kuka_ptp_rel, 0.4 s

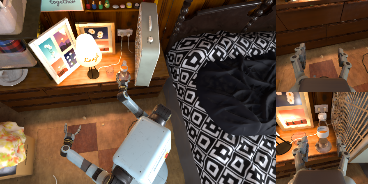R joints 20 3 129 -52 -80 41, 521 -434 701, 53 -80 -29, -83 -55 0, 82. L joints 32 4 75 67 -62 -82, 643 95 477, 49 -78 -40, -86 -50 -9, 92. Torso joints 125. Camera 124 183 1942, 16 -41 -90, -83 -55 10

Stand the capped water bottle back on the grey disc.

R: PTP_REL {A1 -0.92, A2 -4.45, A3 1.92, A4 -2.83, A5 1.86, A6 -2.53}
